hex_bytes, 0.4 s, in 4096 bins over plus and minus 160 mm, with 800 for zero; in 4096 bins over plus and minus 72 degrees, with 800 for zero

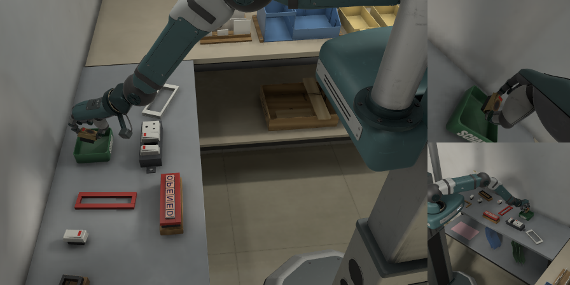R -344 710 747, -27 94 21, -96 -29 7, 23, tips 15 21 124, 16 74 125, 6 45 63. Base. Camera 779, -2 71 70, 100 2 0

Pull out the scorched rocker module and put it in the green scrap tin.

82A7C3936800800800EBB800800800800800800800800800800800800
